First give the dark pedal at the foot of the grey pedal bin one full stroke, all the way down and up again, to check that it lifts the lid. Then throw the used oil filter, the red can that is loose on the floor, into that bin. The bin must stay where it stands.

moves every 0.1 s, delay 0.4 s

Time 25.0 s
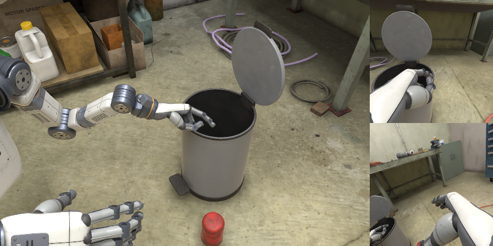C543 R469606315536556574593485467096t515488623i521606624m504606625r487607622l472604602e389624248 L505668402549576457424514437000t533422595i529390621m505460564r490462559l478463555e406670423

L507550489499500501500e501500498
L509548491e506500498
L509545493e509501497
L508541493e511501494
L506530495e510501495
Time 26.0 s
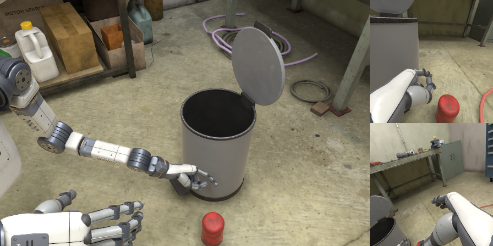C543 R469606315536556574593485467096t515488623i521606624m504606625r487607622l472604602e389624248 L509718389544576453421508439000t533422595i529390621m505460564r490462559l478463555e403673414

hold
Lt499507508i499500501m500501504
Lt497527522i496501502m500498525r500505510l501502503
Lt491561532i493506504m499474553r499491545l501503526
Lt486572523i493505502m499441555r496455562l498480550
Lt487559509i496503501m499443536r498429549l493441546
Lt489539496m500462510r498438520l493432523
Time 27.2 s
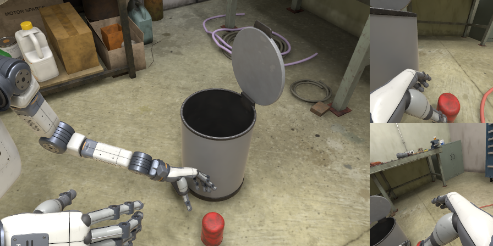C543 R469606315536556574593485467096t515488623i521606624m504606625r487607622l472604602e389624248 L509720389544576453421508439088t518502626i521394624m504405626r487404624l473416609e404673414

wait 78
L503508498t500494502i500505502m500501501r500505500l499500500
L506516495t500495501m500505500
L510523491t500496501
L512528489500499500500
L513528487l500498499
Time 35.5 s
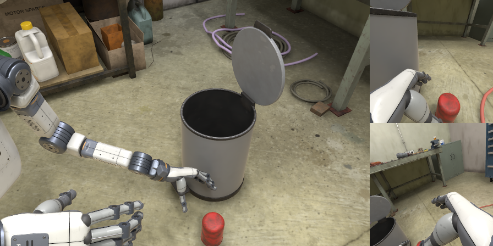C543 R469606315536556574593485467096t515488623i521606624m504606625r487607622l472604602e389624248 L509720389544576453421508439096t515512623i521394624m504394625r487393622l473399604e404673414

L513526487
L513522488
L511520489
L508515492
L503510493
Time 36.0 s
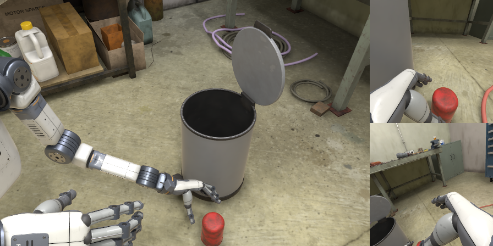C543 R469606315536556574593485467096t515488623i521606624m504606625r487607622l472604602e389624248 L515732384545576453422508438094t515507624i521399626m504399625r487398622l472401605e413673403

L500505496
hold
hold
hold
hold
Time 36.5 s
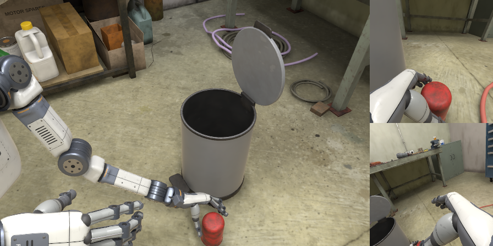C543 R469606315536556574593485467096t515488623i521606624m504606625r487607622l472604602e389624248 L520741378545576452421508439094t515507624i521399626m504399625r487398622l472400605e425668390

hold
L500500501
hold
L500500501
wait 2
Lt500494500i500502499m500506500r500505500l500504502
hold
Lt500495500i500503499m500506500r500505500l500504502
Lt500495500i500504500m500506500r500505500l500504502
Lt500495500i500506500m500506500r500505500l500504502
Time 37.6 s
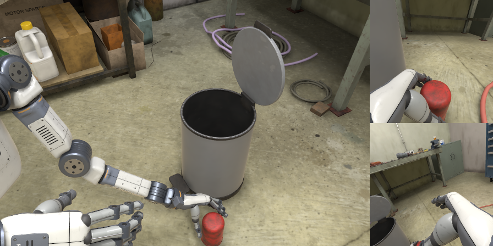C543 R469606315536556574593485467096t515488623i521606624m504606625r487607622l472604602e389624248 L520742378545576453421508439094t515507624i521399626m504399625r487398622l472400605e426668389

Lt500495500i500506500m500505500r500505500l500504502
Lt500495500i500505500m500505500r500505500l500504501
Lt500495500i500506500m500505500r500505500l500505501
Lt500499500i500506500m500505500r500505500l500506500
Li500506500m500501500r500505500l500506500
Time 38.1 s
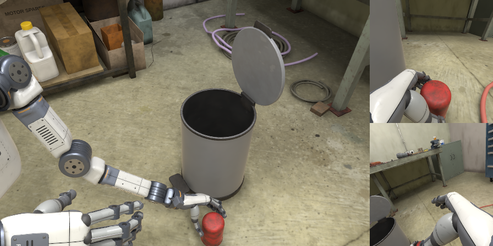C543 R469606315536556574593485467096t515488623i521606624m504606625r487607622l472604602e389624248 L520742378545576453421508439075t515498624i521407625m504409625r487407622l472407608e426668389

Lt500487500i500506500m500503500r500505500l500502500
Lt501473498i499511500m500505499
Lt502463495i499517499m500509499
hold
Lt502465494i500520499m500512499r500502500l500502500
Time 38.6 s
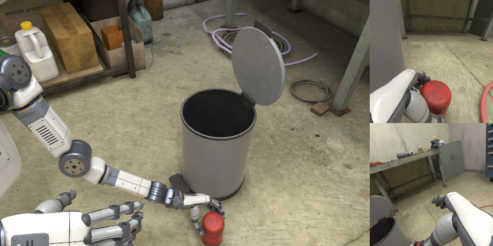C543 R469606315536556574593485467096t515488623i521606624m504606625r487607622l472604602e389624248 L520742378545576453421508439069t515497624i521412625m504413625r488414622l472416609e426668389

hold
hold
Li499521498
hold
L500500499
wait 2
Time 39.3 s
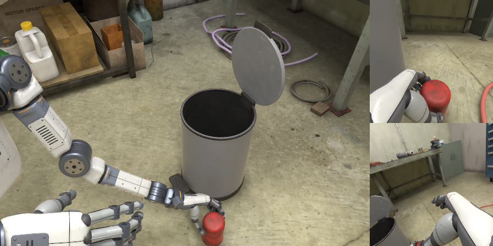C543 R469606315536556574593485467096t515488623i521606624m504606625r487607622l472604602e389624248 L520742378545576453421508439066t515492624i521411625m504413625r488418622l472417609e426668389

hold
L501493501
L502485501e486508521
L504472501e484509531
L504463499t506466495m501513498r500505499e485506532
L502456500499500500500
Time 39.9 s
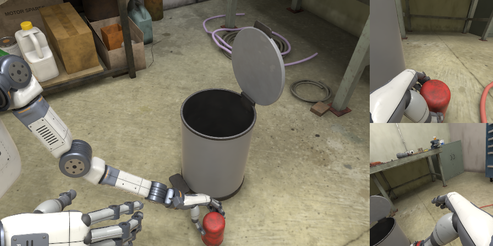C543 R469606315536556574593485467096t515488623i521606624m504606625r487607622l472604602e389624248 L520742378545576453421508439066t515492624i521411625m504412625r487418622l472417609e426668389

L503450503499500501500
L507443506498501501500
L508443509498501502500t506465494i500520499r500502500
L510441511499500502500r500500501
L510440511499500502500e516490519
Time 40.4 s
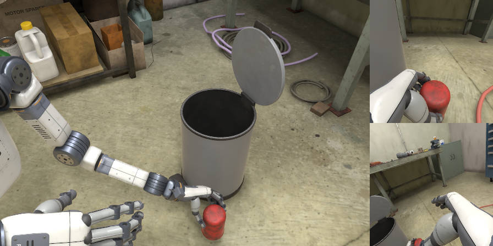C543 R469606315535556575593485467096t515488623i521606624m504606625r487607622l472604602e389624248 L520729379544577454422507438066t513493625i520412625m504413625r487420621l472417609e418672402

L510441511499499502500e519489517
L509442512499499503500t506465494r500502500e521487514
L509442512498500503500e523486510
L509442512498500502500e524484508
L508443512499499502500e526482506
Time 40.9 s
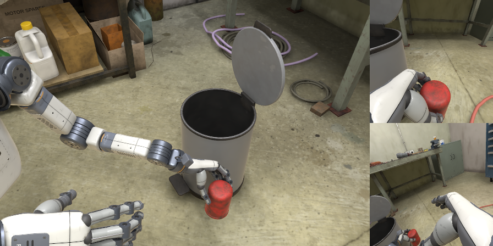C543 R469606315535556575593485467096t515488623i521606624m504606625r487607622l472604602e389624248 L524701384540578452422501437066t513493625i521412625m504413625r487420622l472417609e422669415

L508443512499499503500t506465494r500500499e528479504
L508445513499499504500e529476503
L509445516498499503500e529473503
L508450523498499504500r501503500e526471506
L506458534498499506500e521470510
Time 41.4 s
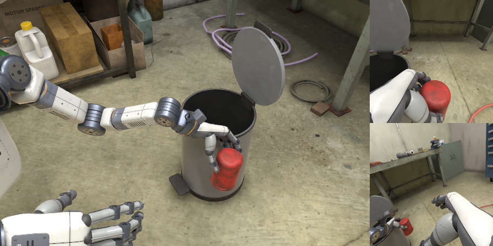C543 R469606315535556575593485467096t515488623i521606624m504606625r487607622l472604602e389624248 L529672390536580451423495436066t514493625i521412625m504413625r487420622l472417609e434661420

L505472544498498507500e513473515
L503489550498498508500r500499500
L501504552498498508500
L499512551498498507500
L499520546498498506500r500503500
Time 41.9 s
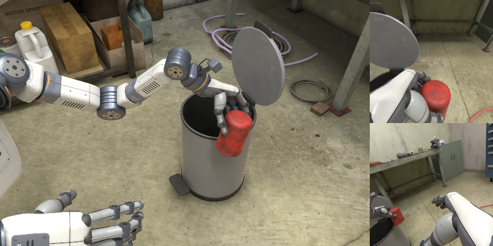C543 R469606315535556575593485467096t515488623i521606624m504606625r487607622l472604602e389624248 L533646401529581450426486435066t515493625i521412625m504413625r487421621l472417609e448646423

L499528537498498506500
L499534526498499505500
L500538515499499503500r500501500
L500540506500499502500
L500540499500499502500
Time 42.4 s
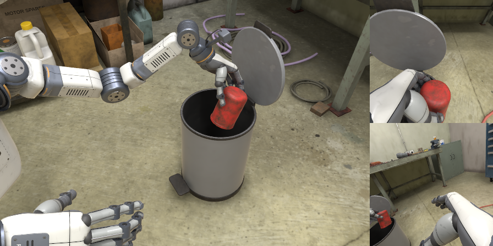C543 R469606315536556574593485467096t515488623i521606624m504606625r487607622l472604602e389624248 L533650428519583447431473433066t515493625i521412625m504413625r487420621l472417609e448639432

L500539497
L500538496
L500537496500499501500
L500538495
L500538495
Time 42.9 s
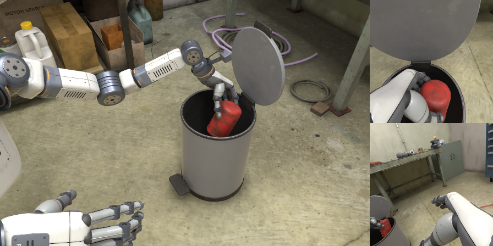C543 R469606315535557574593485467096t515488623i521606624m504606625r487607622l472604602e389624248 L532672436515583446434468432066t515493625i521411625m504413625r487420621l472417609e444644433

L500538495499500501500
L501537496
L501533496
L501527497500499500500
L501518498
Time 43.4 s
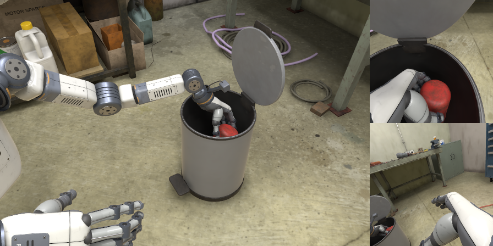C543 R469606315535557574593485467096t515488623i521606624m504606625r487607622l472604602e389624248 L532695433514583446435467432066t515492625i521411625m504413625r487420621l472417609e442650429

L501508499
hold
L500498501500500501500
hold
hold
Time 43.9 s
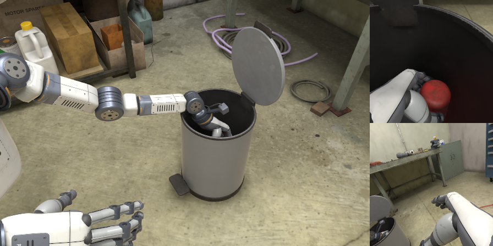C543 R469606315536557574593485467096t515488623i521606624m504606625r487607622l472604602e389624248 L532714431513583445435465432066t515492625i521411625m504413625r487420621l472417609e445649423

L501498501t502481498i500512500m500507499r500501500
Lt500498500i500501500m500501500r500501500
L500498500t500502500i500498500m500498500r500498500l500498500
Lt501504500i500496500m500496500r500496500l500495500
Lt501512500i500491500m500491500r500486500l500488498
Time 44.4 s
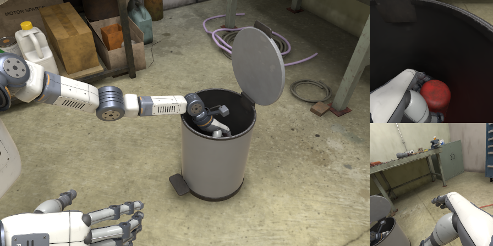C543 R469606315535557574593485467096t515488623i521606624m504606625r487607622l472604602e389624248 L532715430513583446436465432066t515492625i521411625m504413625r487420621l472417609e446649423

Lt500510500i500494500m500493500r500485500l500488497
hold
L499501500t500501500
hold
Lt500499500
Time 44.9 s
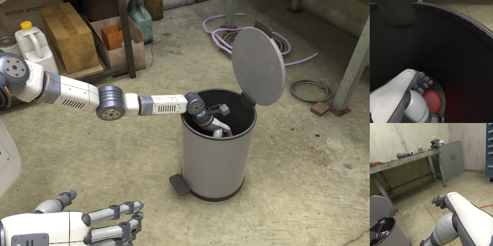C543 R469606315536556575593485467096t515488623i521606624m504606625r487607622l472604602e389624248 L532714431513583445436465432075t515497625i521407626m504408626r487415622l472411609e446648423

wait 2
L500493501t500491500i500510500m500510500r501511500l500509503
L500483502501500499500t500489500i500511500m500512500r501512500l500511503
L500468504501500498500t500490500i500511500m500512500r500512500
L499457505501501498500t500491500i500511500m500512500r500512500l500512500
L500450506501501497500t500491500i500511500m500510500r500510500l500505500
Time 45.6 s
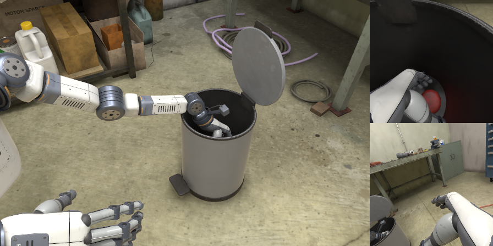C543 R469606315536556574593485467096t515488623i521606624m504606625r487607622l472604602e389624248 L532714431513583445436465432084t515503625i521404626m504404625r487404622l472403606e446649423

L500448506501501497500t500491500i500505500m500505500r500505500l500504500
L500447506501501498500t500497500i500501500r500503500l500503500
L500448506501500497500t500494499i500505499m500504499
L501447507502501495500t500497500i500503500m500502500e502488513
L502449507503501493500t500490498i500506499m500504499
